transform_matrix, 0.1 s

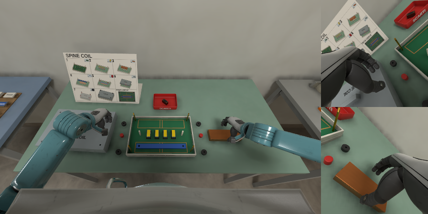R 395 -340 60, 0 0 -100, 100 -1 0, 70, tips 15 4 124, 23 89 126, 7 89 125. L 396 253 128, 0 0 -100, -100 1 0, 34, tips 15 -22 124, 24 -71 125, 7 -71 125. Base. Head 0 53. Camera 101 0 668, 60 0 -80, 0 -100 0
right matrix: 0.014 1.000 0.001 0.395 1.000 -0.014 0.004 -0.340 0.004 0.001 -1.000 0.060; gripper: 0.070; thumb: 0.015 0.004 0.124; index: 0.023 0.089 0.126; middle: 0.007 0.089 0.125
left matrix: -0.008 -1.000 -0.001 0.396 -1.000 0.008 0.000 0.253 0.000 0.001 -1.000 0.128; gripper: 0.034; thumb: 0.015 -0.022 0.124; index: 0.024 -0.071 0.125; middle: 0.007 -0.071 0.125
base: 0.000 0.000 0.000
head: 0.001 0.932

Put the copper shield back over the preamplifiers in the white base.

right matrix: 0.007 1.000 0.001 0.395 1.000 -0.007 0.002 -0.345 0.002 0.001 -1.000 0.058; index: 0.023 0.090 0.126
left matrix: -0.008 -1.000 -0.001 0.395 -1.000 0.008 0.000 0.253 0.000 0.001 -1.000 0.128
